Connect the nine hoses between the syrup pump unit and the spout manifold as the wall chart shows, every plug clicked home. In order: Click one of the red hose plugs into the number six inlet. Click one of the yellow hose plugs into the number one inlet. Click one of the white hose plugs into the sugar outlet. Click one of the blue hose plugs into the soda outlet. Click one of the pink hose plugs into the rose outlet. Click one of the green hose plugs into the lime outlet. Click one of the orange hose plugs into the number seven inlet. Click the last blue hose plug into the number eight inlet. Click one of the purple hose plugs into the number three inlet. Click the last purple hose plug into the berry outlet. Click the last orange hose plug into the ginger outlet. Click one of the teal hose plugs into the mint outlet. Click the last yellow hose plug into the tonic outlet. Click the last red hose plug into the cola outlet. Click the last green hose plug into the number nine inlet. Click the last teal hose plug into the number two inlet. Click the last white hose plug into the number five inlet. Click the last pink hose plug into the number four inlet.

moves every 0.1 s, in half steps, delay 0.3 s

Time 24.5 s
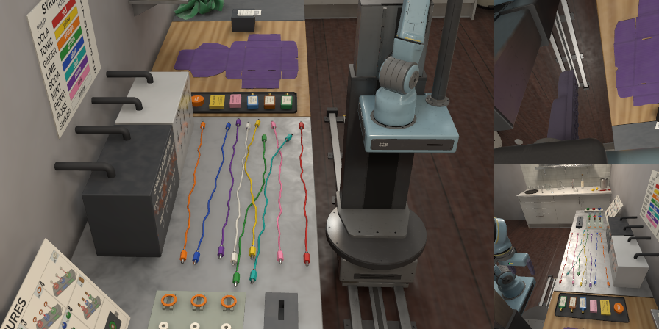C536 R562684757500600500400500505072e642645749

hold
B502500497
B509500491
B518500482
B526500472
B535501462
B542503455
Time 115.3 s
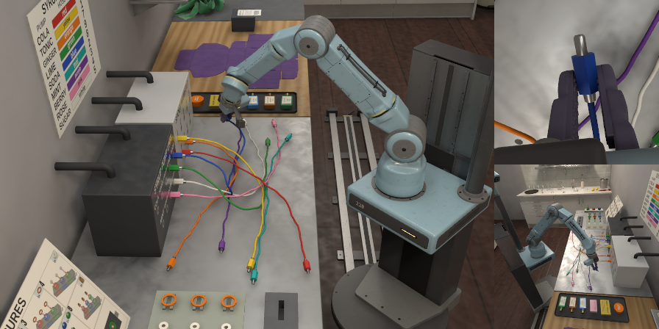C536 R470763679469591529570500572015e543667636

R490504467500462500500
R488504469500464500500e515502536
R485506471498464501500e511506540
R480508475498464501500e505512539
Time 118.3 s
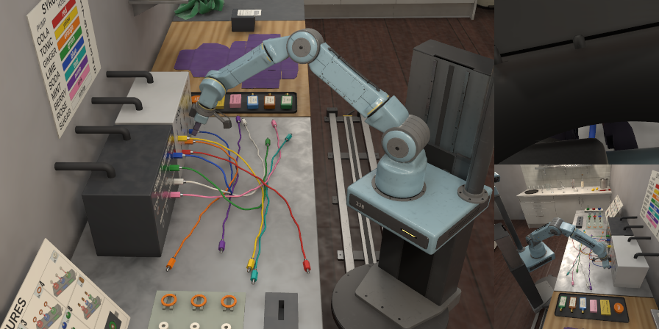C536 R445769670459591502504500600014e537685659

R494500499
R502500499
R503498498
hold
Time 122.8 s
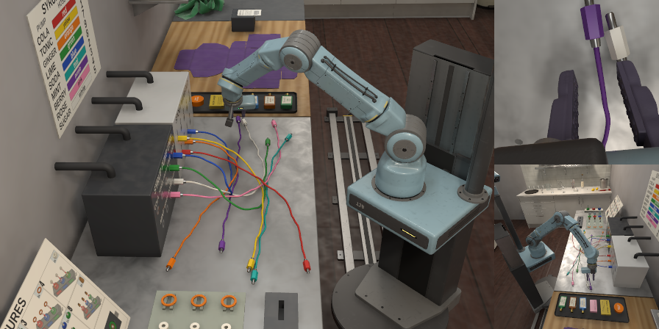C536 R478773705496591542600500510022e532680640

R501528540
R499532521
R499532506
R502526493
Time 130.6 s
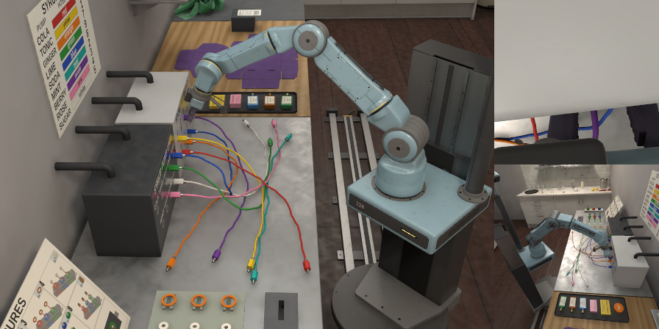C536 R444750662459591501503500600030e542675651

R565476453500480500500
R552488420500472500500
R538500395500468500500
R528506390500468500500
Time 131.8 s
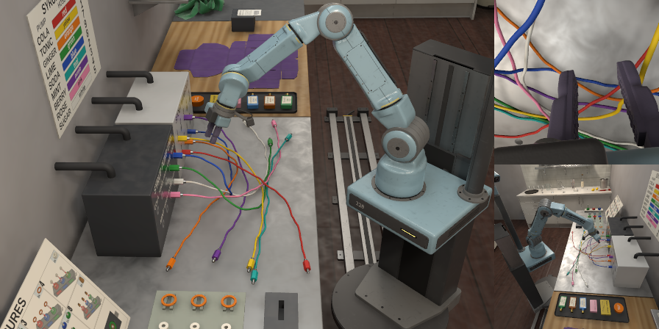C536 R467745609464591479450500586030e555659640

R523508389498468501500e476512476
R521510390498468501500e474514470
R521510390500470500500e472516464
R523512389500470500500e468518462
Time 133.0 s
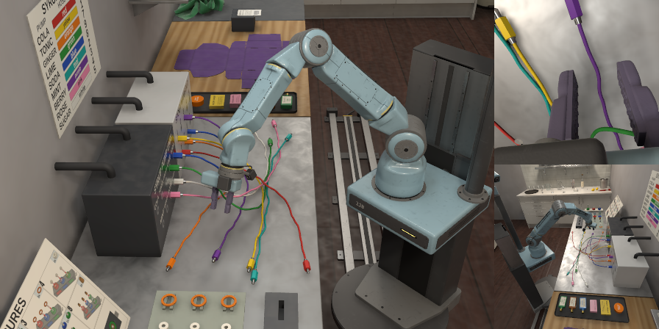C536 R480758546484591461407500538030e534673618

R500526500
R498510501
R500500500
hold
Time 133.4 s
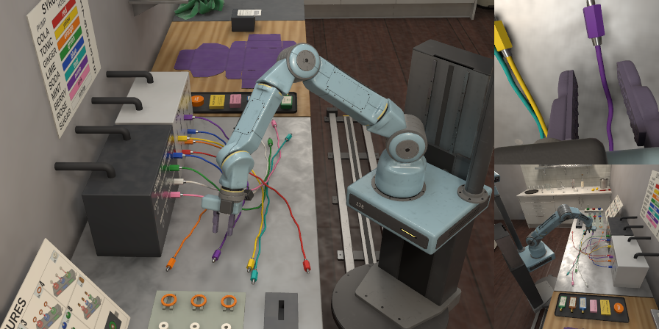C536 R480771542488591460404500529030e529680617

R499500498500502500492
R493510488
R486520478
R482528473500498500500
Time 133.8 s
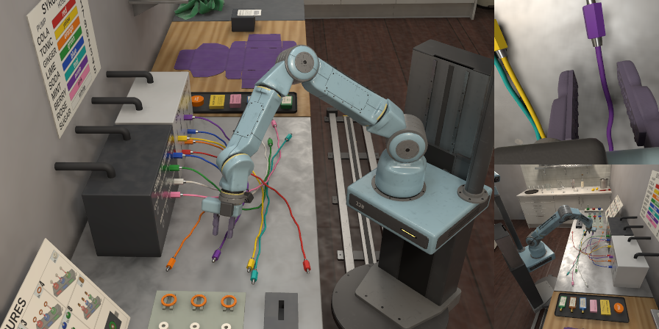C536 R480771542488591460404500530030e529680616

R483528475
R487528480
R492526483
R495522491503500500500
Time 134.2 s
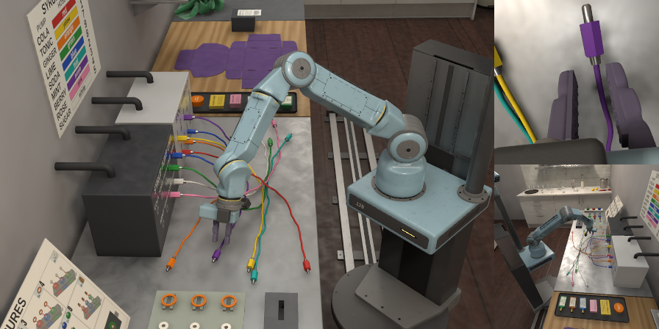C536 R477777537488591459404500529022e525685612

R498518494
R499510496500500500500
hold
hold
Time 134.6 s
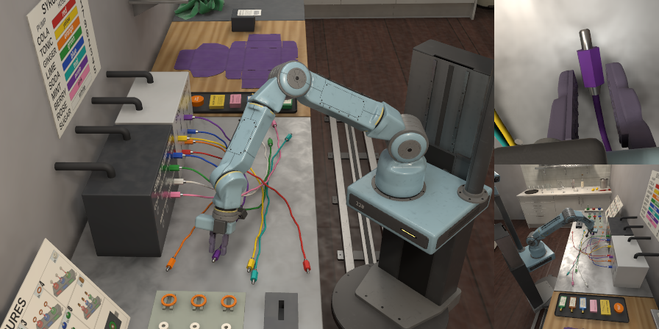C536 R476781535488591461404500529022e523688608

R500502500500500500478
hold
hold
hold
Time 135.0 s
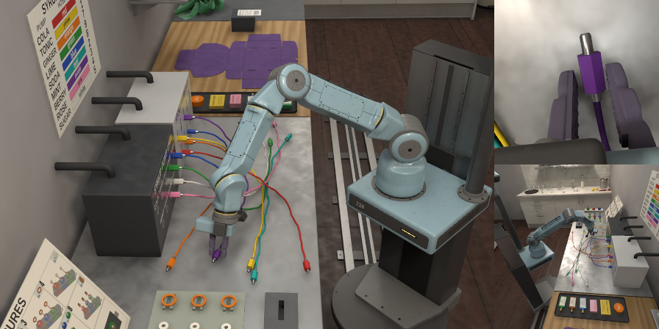C536 R476782535488591460404500529020e523689608

hold
hold
hold
hold
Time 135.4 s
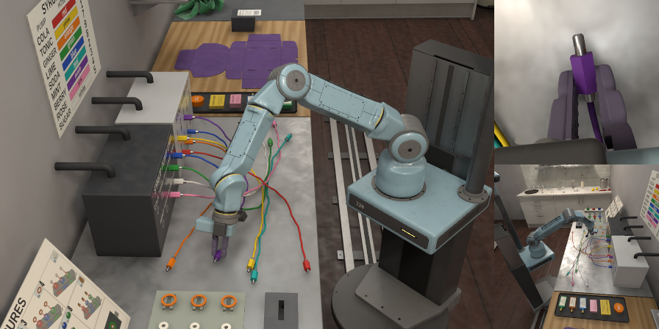C536 R476782535488591460404500529014e523689608

R500478500500504500500
R500456500500510500500
R498446501500520500500
R497452502500530500500
R494456505500536500500
R493458511500538500500
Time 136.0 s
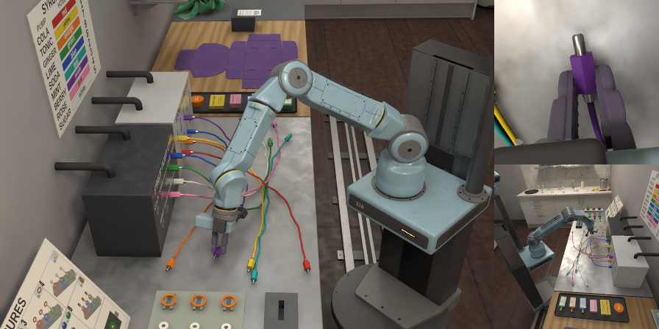C536 R476776535486591461406500534014e526683608

R487464520500538500500
R484472528500540500500
R483484533501538502500
R483494536501538502500
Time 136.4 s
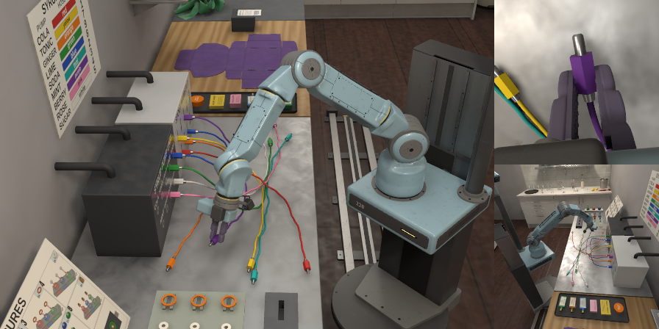C536 R474767537476591466419500558014e534674603

R481500537500538500500
R479504539500540500500
R479506539500538500500
R479506539500538500500
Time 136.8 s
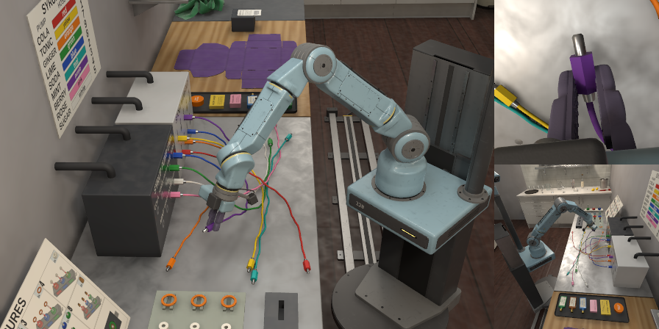C536 R470764544466591474439500579014e540669598

R477506538500540500500
R474508535501540502500
R470510530503538500500e495514474
R466512528502538499500e489520476
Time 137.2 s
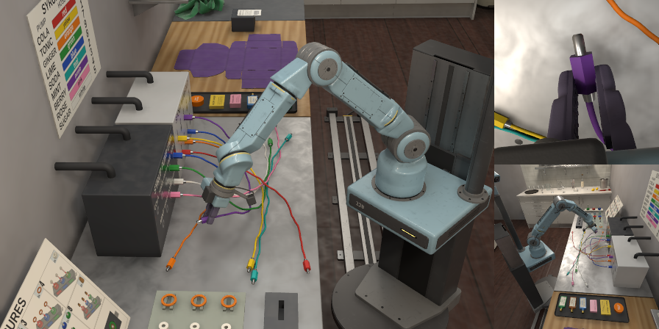C536 R466765553461591485465501594014e542669592

R458514525500536500500
R455514517500530500500
R459514512500518500500
R465512507
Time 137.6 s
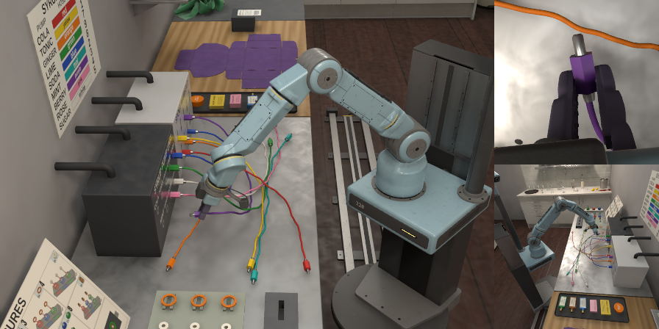C536 R459767559458591497493500600014e540673586

R480506503
hold
R500498500
hold
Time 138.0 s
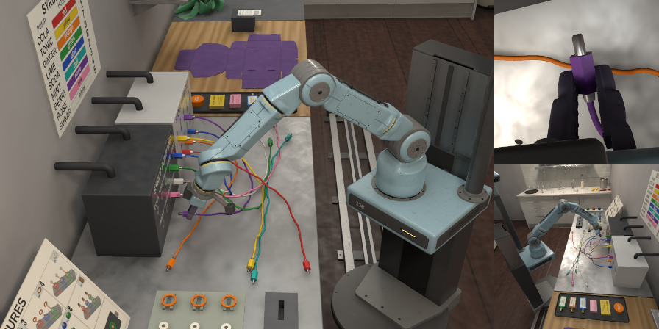C536 R451770561458591502504500600014e535679585

R498500501
R493498511
R484498522500500497500
R478498524
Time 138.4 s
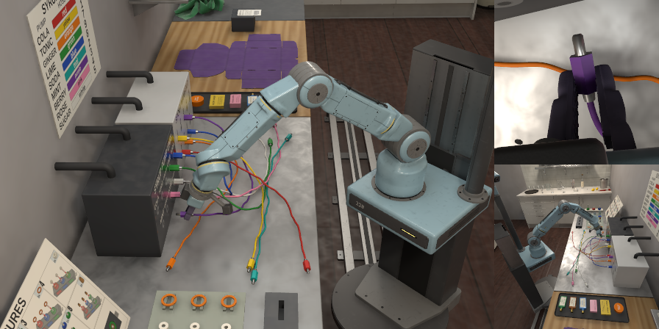C536 R450770562458591502504500600014e535679585

R477498520499500498500
R480500513
R481500507
R482500503
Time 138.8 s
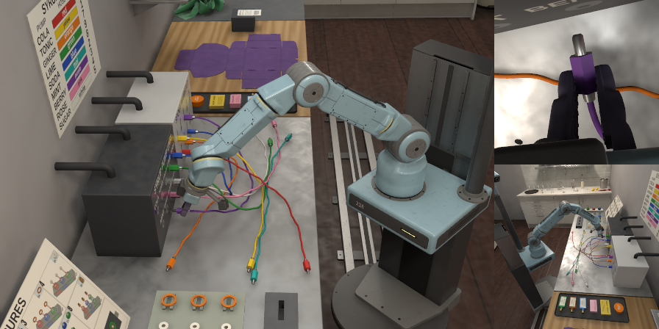C536 R446769566459591501504500600014e532680589

R483498501
R482500499
R480500500
R477500500
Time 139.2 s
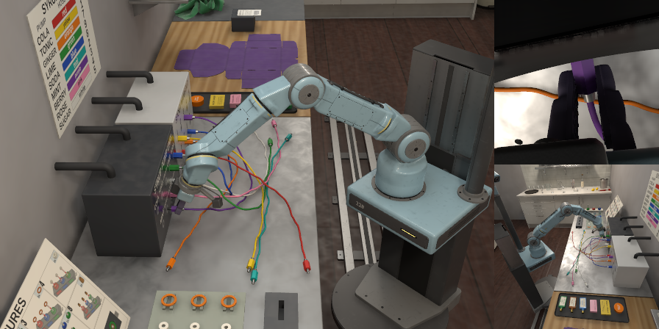C536 R443769567459591501504500600014e530683590

R476500501
hold
hold
R493500501
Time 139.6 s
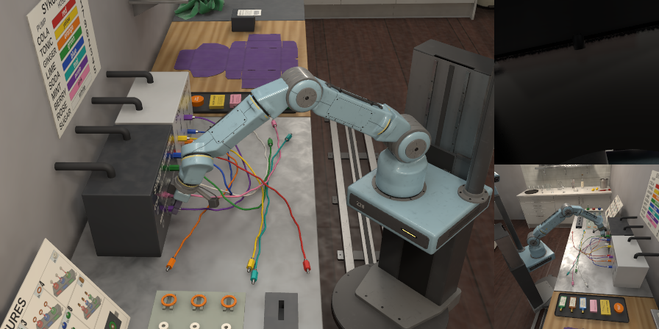C536 R440769567460592502505500600014e528685590

R500500500
R503500500
hold
hold
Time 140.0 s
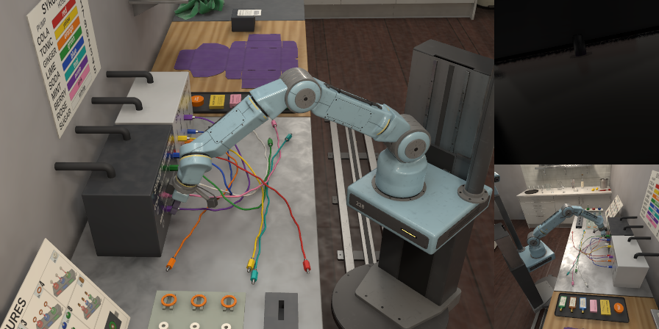C536 R440769567460592501504500600014e529685590

R501500502502500499516
hold
hold
hold
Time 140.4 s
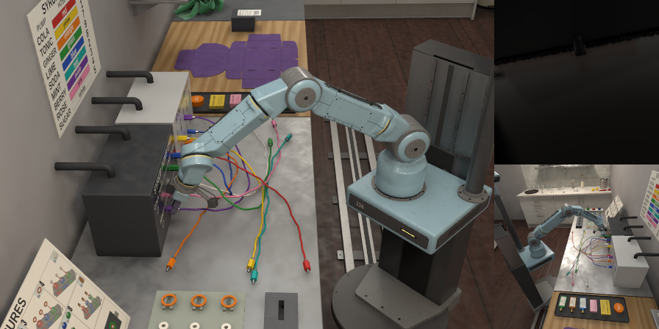C536 R440769567459591502504500600019e529685590

R503498500
R510484497
R521470494
R538464493501490502500
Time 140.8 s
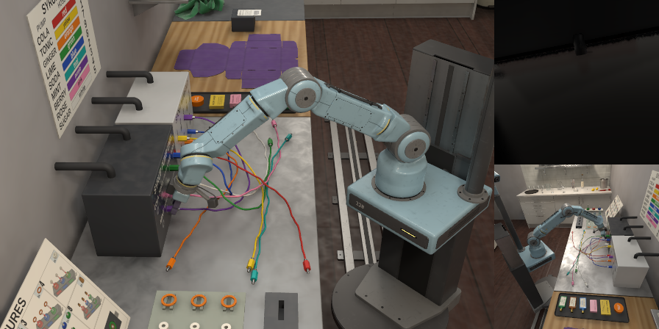C536 R440769567460591502504500600030e529685590

R549470495503480500500
R548476491506470501500
R538486481506464501500
R526494472506464501500
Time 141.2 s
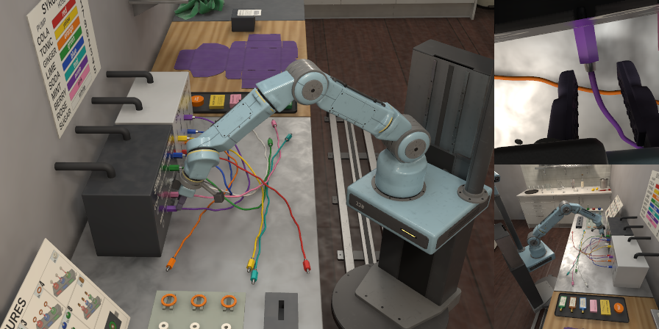C536 R447763566459591500497499600030e535676591

R520498467507464502500
R516504462507462502500
R511506461505462504500
R507508464505462504500
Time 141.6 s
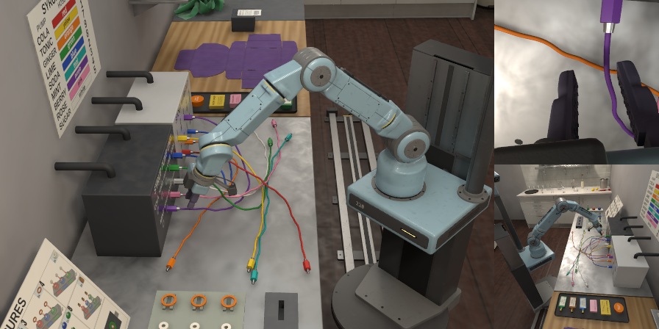C536 R455761559459591492467493594030e538672594

R508508461505462504500
R506508462505464504500
R506508462504464505500
R505508464504464505500
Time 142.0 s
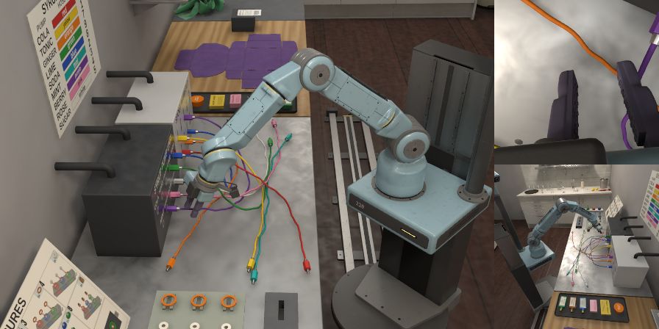C536 R456762552460590485445489583030e536673595

R503510465504462505500
R500512464504462505500
R497516467504464505500
R493518468502466506500
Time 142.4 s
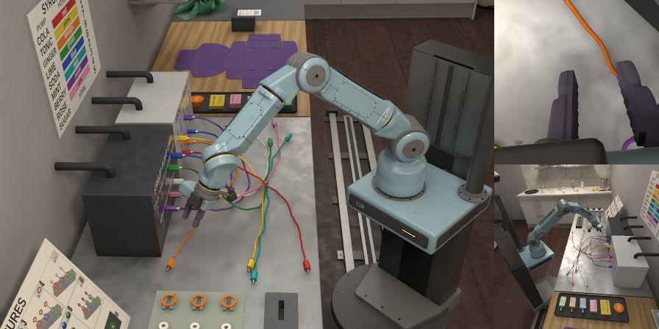C536 R457764544462590477425484564030e533676597

R488522471501470504500
R480526480500478503500
R477528487500488503500
R484518495
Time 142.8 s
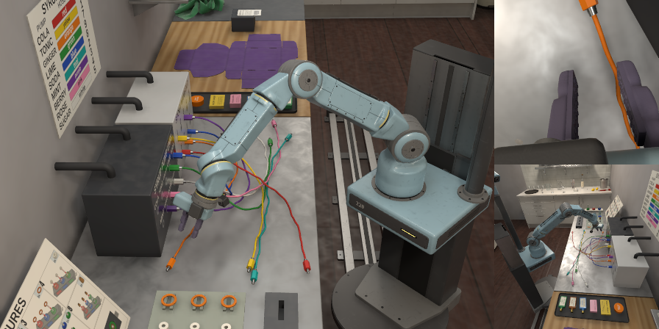C536 R456768537466589470412480542030e528683599

hold
R500500500500500500500
hold
R500502497500500500512
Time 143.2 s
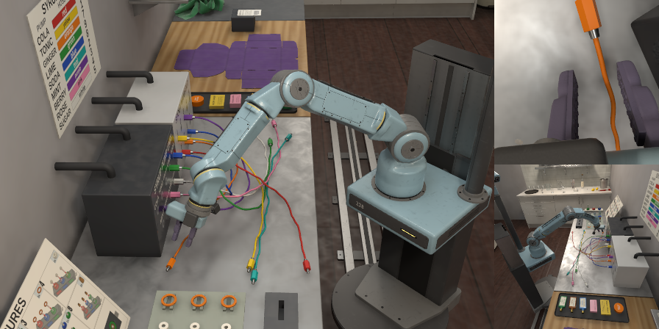C536 R452772535466589468410479537030e524688599

R498508484
R495516471
R493524462
R495526464
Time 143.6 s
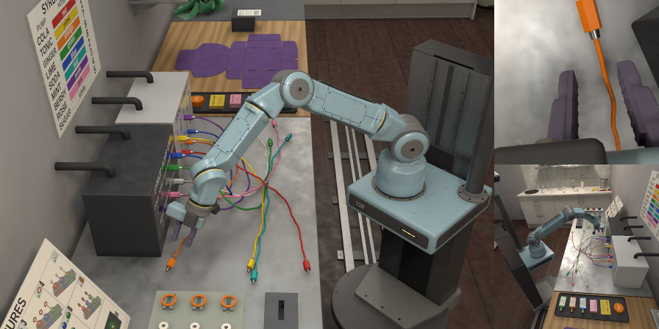C536 R452772534466589468410479537039e524689598

R494526472
R491526482
R493522491
R495520494
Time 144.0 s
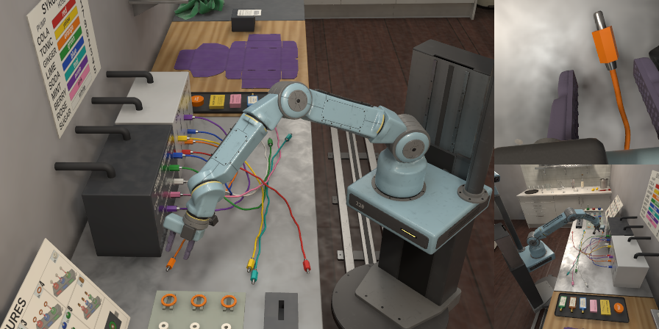C536 R451778527466589468410479537042e522695592

R500510497499500496500
R506504498497500490500
R510504500495502486500
R516504501495500486500
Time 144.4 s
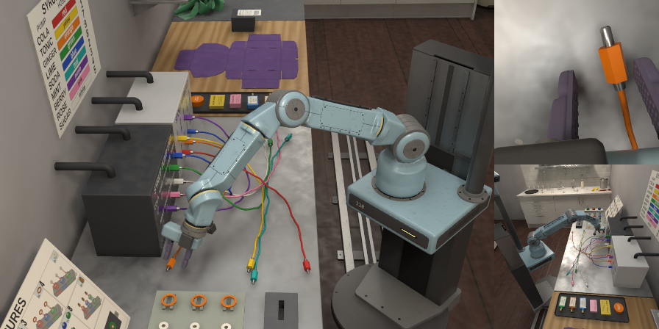C536 R450782525468589468409480537042e521699590

R514502499495500486500
R510502500495500491500
R506502501498500494500
hold
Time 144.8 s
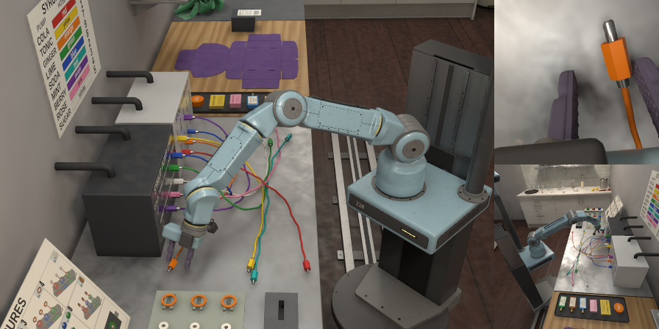C536 R452782525476590465408490538042e519701593

hold
R500500500500500500460
R500500500500500500460
R500500500500500500460
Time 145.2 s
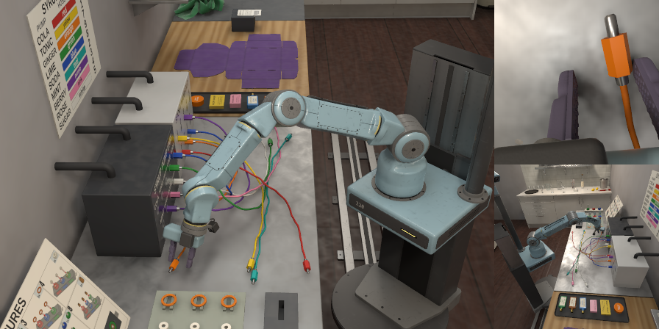C536 R453782525478591464408493538042e519701594

R500500500500500500467
hold
hold
hold
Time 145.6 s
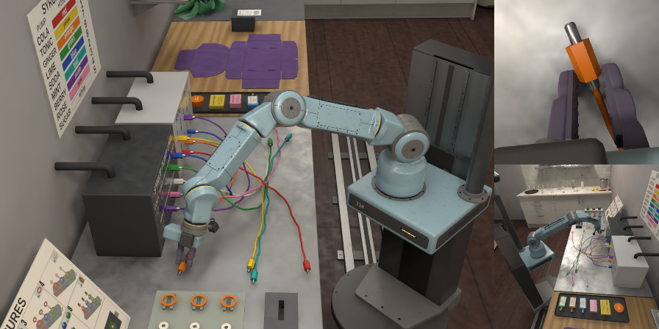C536 R453782525478591464408493538017e519701594

hold
R509480498500502500500e506484505
R517458499500506500500e515464506
R521444501500518500500
R521444504499528498500
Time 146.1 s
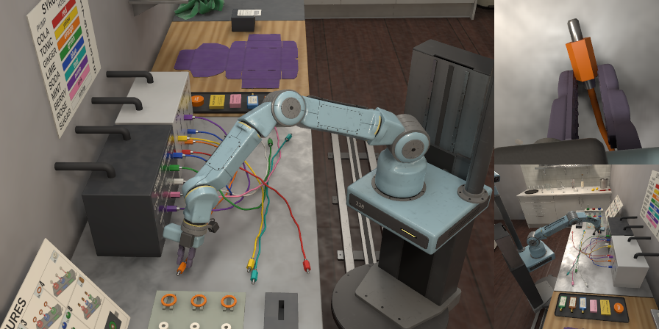C536 R453782525478591464408493538016e519700595

R521444511499534498500
R519446521499536498500
R514452532499536498500
R512458541499538498500
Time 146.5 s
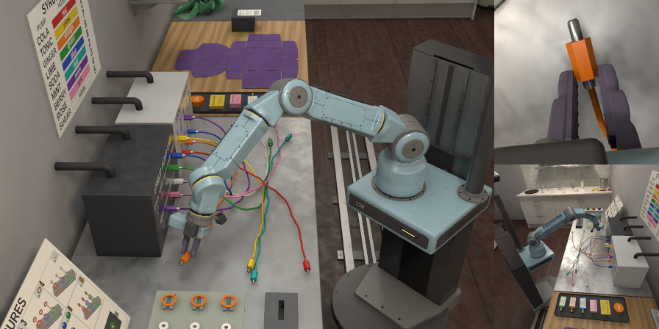C536 R458768526472590468417494555016e526687593

R508464549499538498500
R505472552499536498500
R503478556499536498500
R501480557499536498500
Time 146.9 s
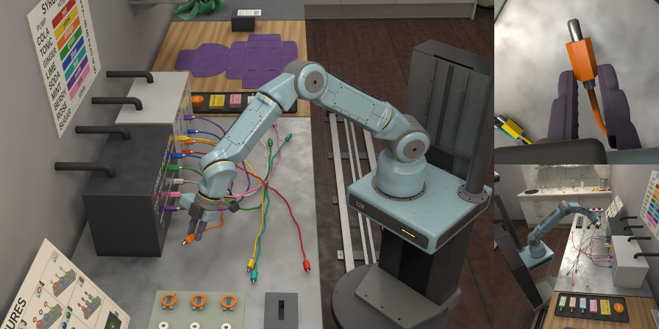C536 R461760534466590474433495574016e535675593

R501480560499536498500
R501480560499536498500
R500480558499536498500
R498482560499538498500
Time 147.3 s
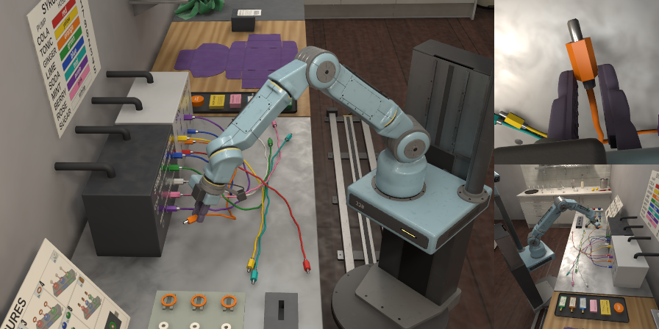C536 R461755546461590483456497590016e542668594

R491484557499538498500
R483488556499536498500
R469494549500530500500
R459502542498526501500
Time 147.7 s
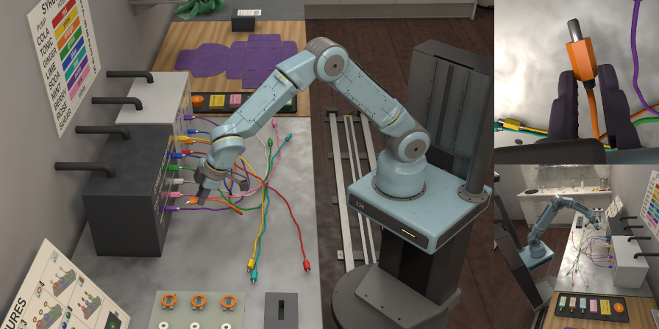C536 R461751559458591493482499598016e546664594

R457508526500516500500
R464510513
R481506505
R493502501
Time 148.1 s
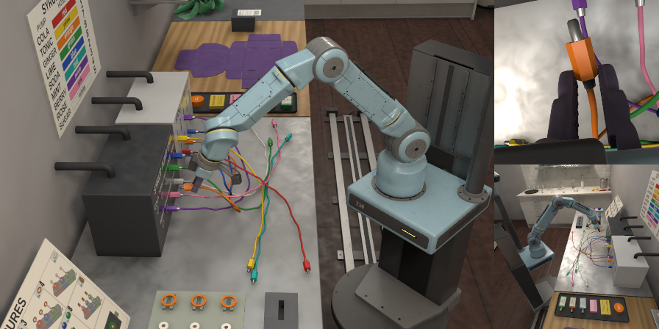C536 R454750569458591501504500600016e543667593

hold
hold
hold
hold
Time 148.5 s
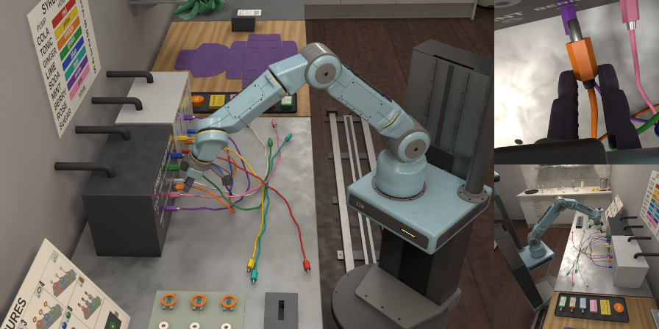C536 R450751569458591502504500600016e541669593

hold
R494496515500504500500
R486494528500508500500
R481496527e488506517
R479498519500504500500e485510514
R479498512
R480498503
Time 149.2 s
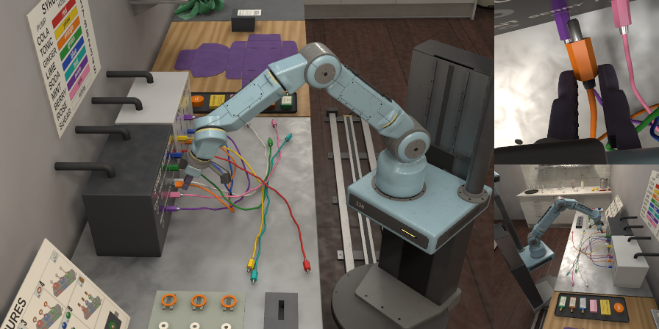C536 R448750574458591504508500600016e540670595

R480500500
R476500501
R474500502
R472500504
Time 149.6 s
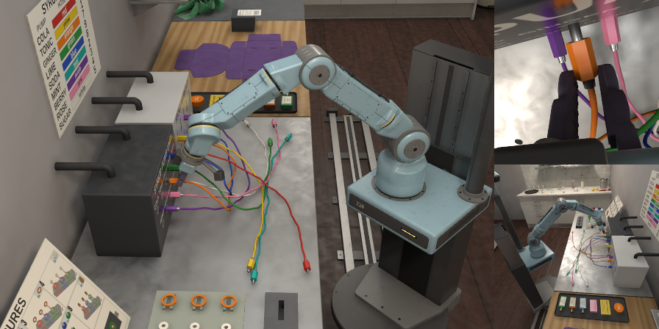C536 R445750575459591504509500600016e537673596

R474500505
hold
R492500503
R500500503
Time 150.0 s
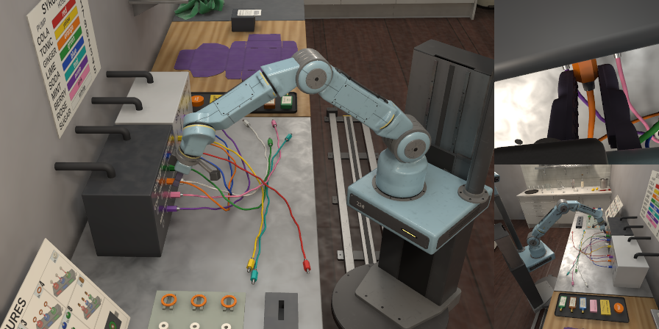C536 R442750575460591504509500600016e535675596

hold
hold
R500500503500502500515
hold
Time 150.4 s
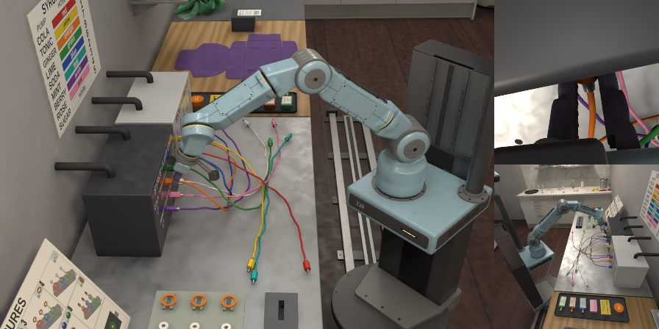C536 R442750575458591504508500600016e535674596

hold
hold
R501498502
R509484498
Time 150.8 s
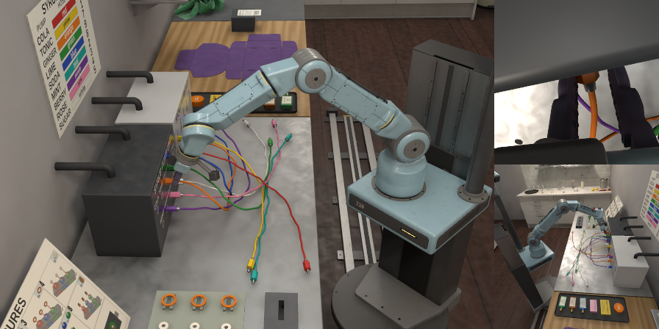C536 R442750575458591504509500600031e535674596

R522470496500498500500
R545462493501490502500
R560468489500480500500
R564482478500470500500
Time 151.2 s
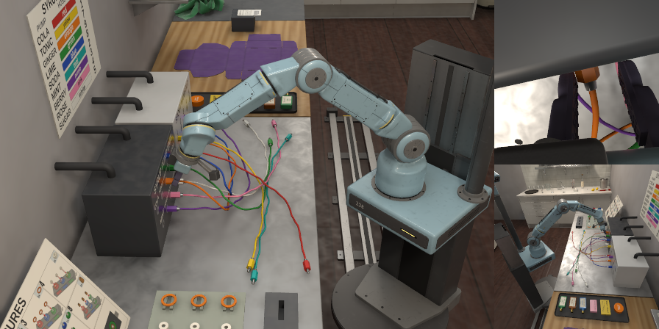C536 R444747574458591504509500600031e538671596

R561500468500464500500
R555512460500462500500
R553516457500462500500
R549520455500462500500
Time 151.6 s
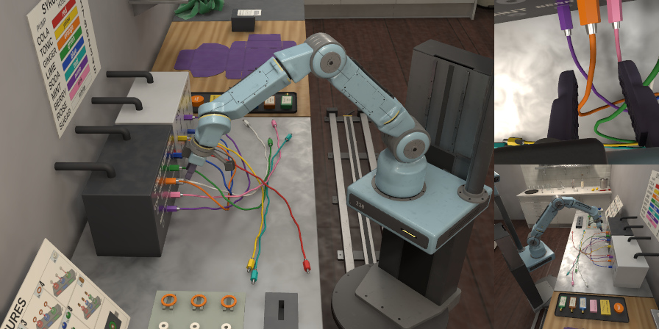C536 R457743570458591495488500599031e547662600

R547522453500462500500
R549522455499460498500
R547522456499462498500
R547524456500462500500
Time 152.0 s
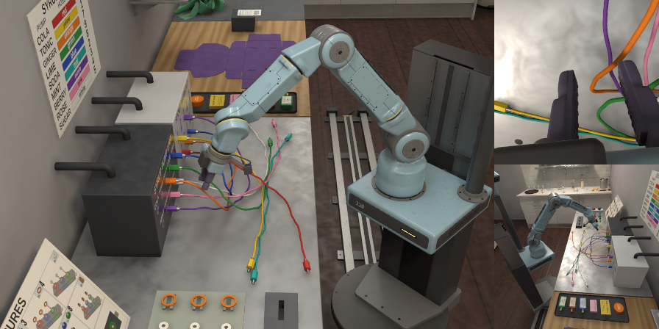C536 R467747561460590485464499593031e550660602

R546524455500462500500
R546522455500460500500
R545522457500460500500
R547522456500462500500
